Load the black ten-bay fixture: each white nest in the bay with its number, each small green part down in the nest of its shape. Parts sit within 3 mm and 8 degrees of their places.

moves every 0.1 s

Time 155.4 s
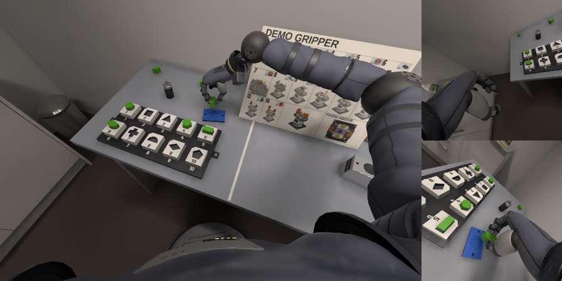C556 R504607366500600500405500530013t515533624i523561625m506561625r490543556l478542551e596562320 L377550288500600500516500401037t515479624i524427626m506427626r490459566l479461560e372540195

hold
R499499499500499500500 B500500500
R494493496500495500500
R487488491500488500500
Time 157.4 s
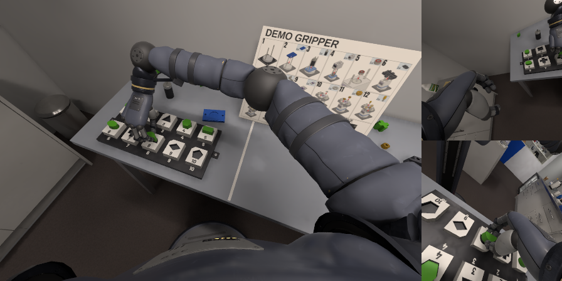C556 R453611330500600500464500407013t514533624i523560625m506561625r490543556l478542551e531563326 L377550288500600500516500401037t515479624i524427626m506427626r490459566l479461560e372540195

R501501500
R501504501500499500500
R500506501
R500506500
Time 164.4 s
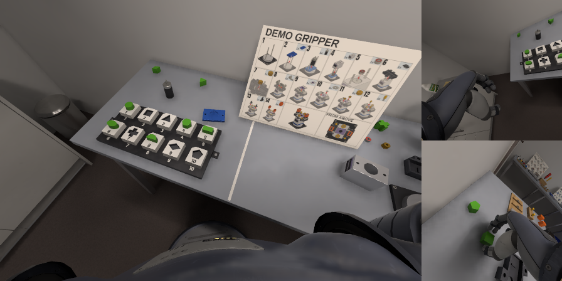C556 R695620320500600500594500466038t515520624i524573625m506573625r490540566l478539559e639550257 L377549288500600500516500401037t515479624i524427626m506427626r490459566l479461560e372540195

hold
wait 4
R500499499
hold
hold
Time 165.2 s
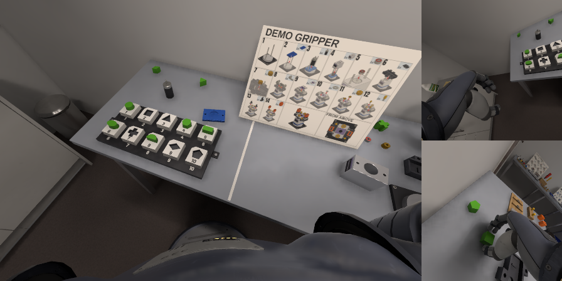C556 R695620320500600500594500466038t515520624i524573625m506573625r490540566l478539559e639550257 L377549288500600500516500401037t515479624i524427626m506427626r490459566l479461560e372540195

hold
R500501500t500509500i500492500m500492500
R499502501t500512500i500489500m500488500
Rt500512500i500488500m501488500
R500500500t500503499i500499500m500499499
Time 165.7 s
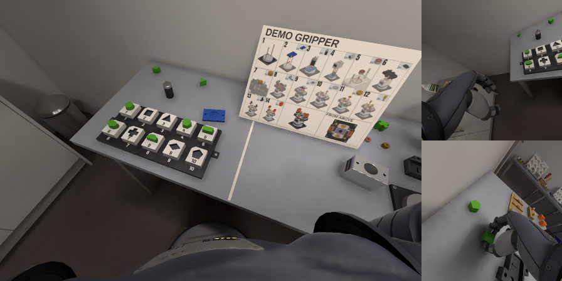C556 R695620320500600500594500466022t515527625i524565626m507564626r490540566l478539559e639550257 L377549288500600500516500401037t515479624i524427626m506427626r490459566l479461560e372540195

R500499500t501511496i499498498m500497497r500501498l501500499
R499498500500499500500t502520493i498494497m499494496r500500497l501500497
R492490499500495500500t502520493i498491497m500491496r500500497
R482481499500489500500t502519494i499489497m500489496r500500497l501500497
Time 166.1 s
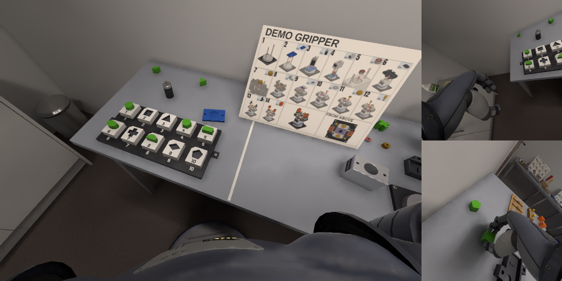C556 R694618320500600500595500469021t515530624i523566625m506566625r490540563l479539557e639550255 L377549288500600500516500401037t515479624i524427626m506427626r490459566l479461560e371540195

R465468498500478500500r500500497e502498460
R449461498500468500500r500500497l501501498e498500450
R439468499500462500500t501519494r500500497l500500498
R434481500500458500500
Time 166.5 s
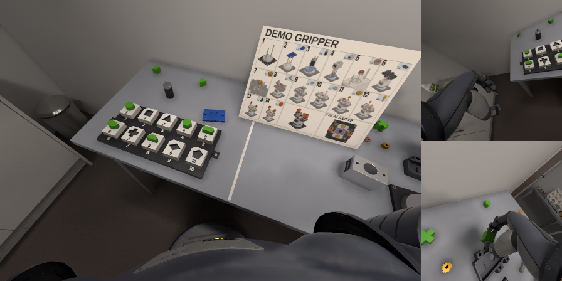C556 R671604320501600500598499518021t515530624i524566625m507565625r490540560l479539554e638550237 L377550288500600500516500401037t515479624i524427626m506427626r490459566l479461560e372540195

R432492502499457501500r500501497l500500498
R431498504499457501500e493502470
R431501505500456501500
R431501506500456502500t502519494r500501499l500501499
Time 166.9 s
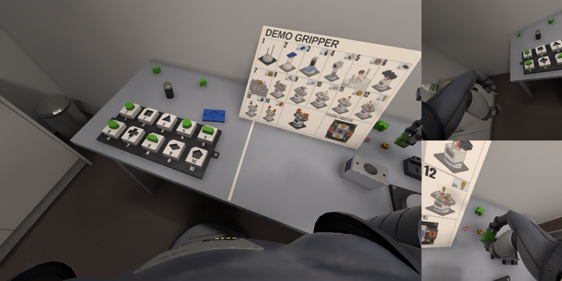C556 R641603321501600500568499574021t515530624i524565625m507565625r490541557l479540552e635549223 L377550288500600500516500401037t515479624i524427626m506427626r490459566l479461560e372540195

R432501507500457501500
R432501508500457501500e500501499
R432501510500456501500r499501499l500501499e502501510
R432500511500456502500e506500518
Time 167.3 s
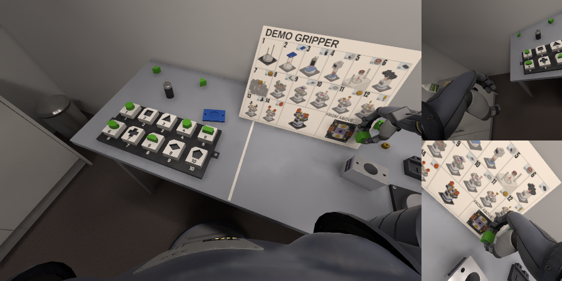C556 R613602324501600500511500599021t515530624i524565625m507565625r490542556l478541551e635548223 L377549288500600500516500401037t515479624i524427626m506427626r490459566l479461560e372540195

R432501512499456501500e508501530
R432500513500456501500
R432501514500457501500
R432500514500457501500
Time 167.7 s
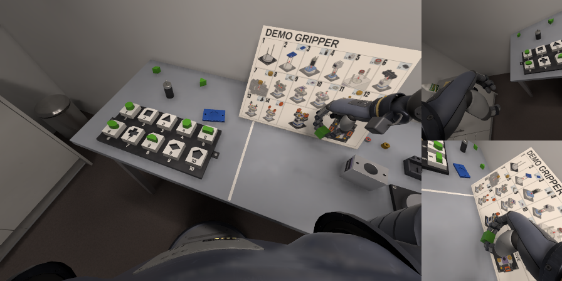C556 R584602329501600500449500586021t515530624i524565625m507565625r490542556l478541551e638548239 L377550288500600500516500401037t515479624i524427626m506427626r490459566l479461560e372540195

R432501515499457501500
R433501516499458501500
R433501516500464501500
R433500516500472501500e481504574
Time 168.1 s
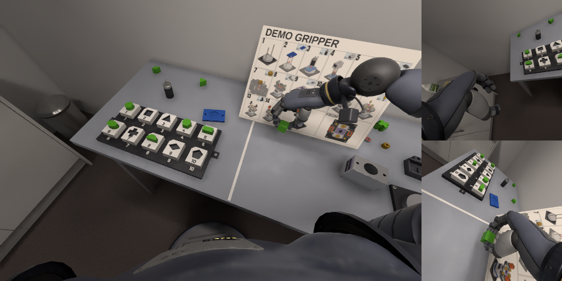C556 R559603335501600500413501549021t515530624i524565625m507565625r490542556l478541551e636551269 L377550288500600500516500401037t515479624i524427626m506427626r490459566l479461560e372540195

R433499515500483501500e474501570
R433499516500492501500e469500564
R434500516e464501559
R434500516e459500555
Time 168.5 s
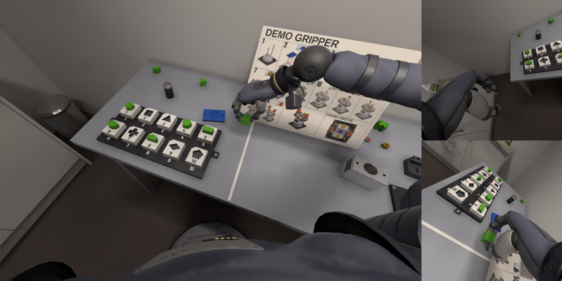C556 R530603342500600499406501534021t515530624i524565625m507565625r490542556l478541551e623551298 L377550288500600500516500401037t515479624i524427626m506427626r490459566l479461560e372540195

R434500516
R434500516
R434500516
R434499516e443498536
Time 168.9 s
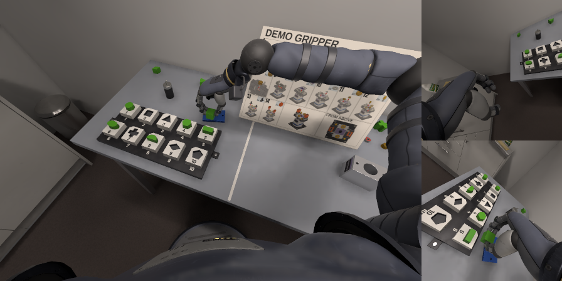C556 R498603349500600499406501534021t515530624i524565625m507565625r490542556l478541551e601552318 L377550288500600500516500401037t515479624i524427626m506427626r490459566l479461560e372540195

R434500515e438496531
R434500515
R433500515
R434499515
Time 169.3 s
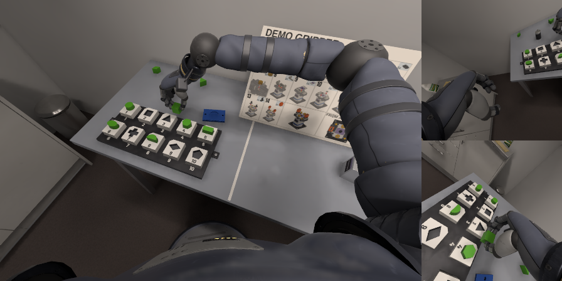C556 R469603355501600499406501534021t515530624i524565625m507565625r490542556l478541551e574551330 L377550288500600500516500401037t515479624i524427626m506427626r490459566l479461560e372540195

R436500514
R439501513e437500502
R452507510
R467513507
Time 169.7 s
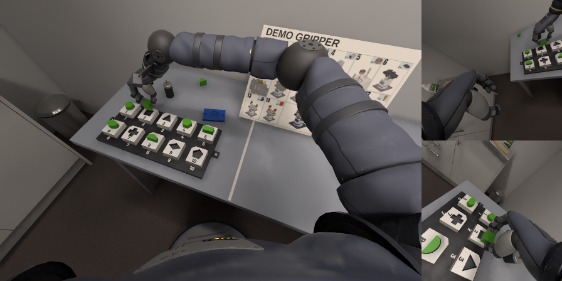C556 R448603359501600499406501534021t515530624i524565625m507565625r490542556l478541551e548552331 L377549288500600500516500401037t515479624i524427626m506427626r490459566l479461560e372540195

R484517505
R495517503
R500510502
hold
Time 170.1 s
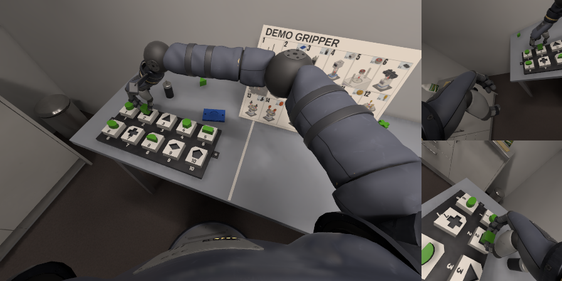C556 R443610360500600500406500534021t515530624i524565625m507565625r490542556l478541551e542556330 L377549288500600500516500401037t515479624i524427626m506427626r490459566l479461560e372540195

hold
R501500500
hold
R502502500500498500500
R502504500500497500500
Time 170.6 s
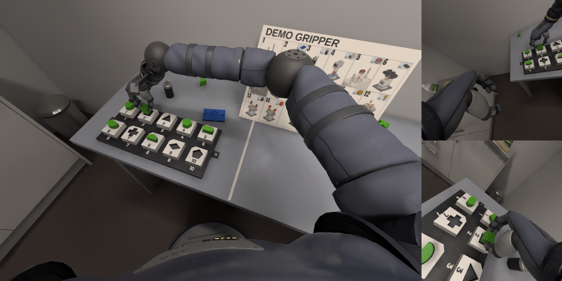C556 R443610360500600500406500533021t515530624i524565625m507565625r490542556l478541551e542556330 L377549288500600500516500401037t515479624i524427626m506427626r490459566l479461560e372540195

R501505501
R500506501
R500506500
R500506500
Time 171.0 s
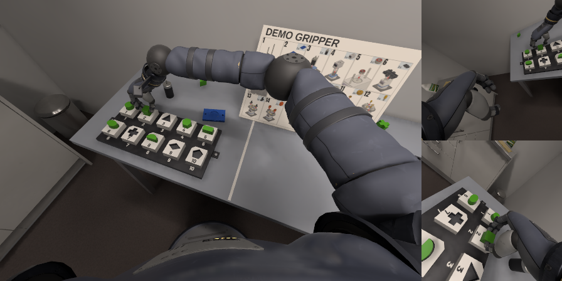C556 R443613360500600500405500532021t515530624i524565625m507565625r490542556l478541551e542558330 L377549288500600500516500401037t515479624i524427626m506427626r490459566l479461560e372540195

R500505500
R500505500
hold
hold
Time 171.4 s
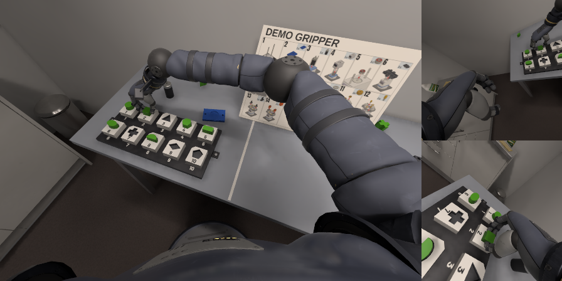C556 R443614360500600500405500532021t515530624i524565625m507565625r490542556l478541551e542559330 L377549288500600500516500401037t515479624i524427626m506427626r490459566l479461560e372540195

hold
Rt501510498i499495499m499495499
R500499499t500501500i500499500m500499500
R500498499t500499500i500502500m500501500
R501498500t500498500i500503500m500503500
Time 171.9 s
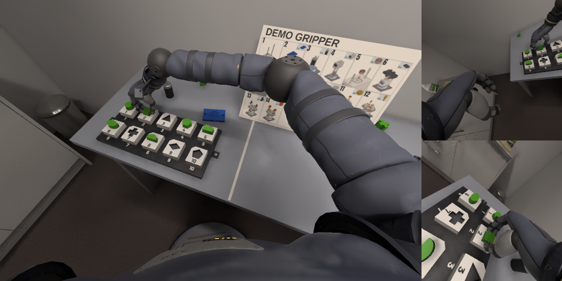C556 R443614360500600500405500532024t515528624i524567625m507566625r490542556l478541551e542559330 L377549288500600500516500401037t515479624i524427626m506427626r490459566l479461560e372540195

R501497500t500497500i500504500m500504500
R500495500t500492500i500507500m500507500r500499502l500499501
R500490500t500493500i500505500r501497503l501498505
R501484502500501500500r500499506
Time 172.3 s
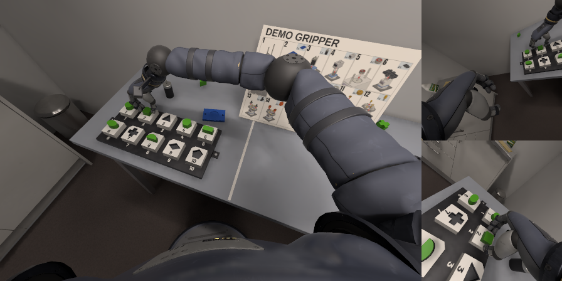C556 R443612360500600500405500532037t515521624i524573625m507573625r490541558l478540552e542558330 L377549288500600500516500401037t515479624i524427626m506427626r490459566l479461560e372540195

R507475507500504500500r500500504e506483502
R515469514500507500500r500499503l500500502
R527475523500511500500r500500502l500500502
R537487530500515500500r500500502
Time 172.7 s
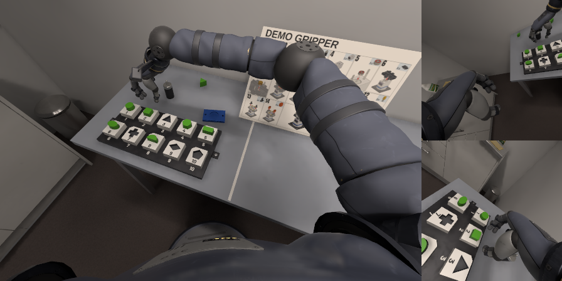C556 R450602366500600500409500541039t515520624i524574625m507574625r490540563l478539557e548552331 L377550288500600500516500401037t515479624i524427626m506427626r490459566l479461560e372540195

R545495536500518500500r500500502l500500502
R548499538500520500500r500500502e529494501
R547500541500521500500r500500502l500500502e524494500
R544500542500520500500e518494499
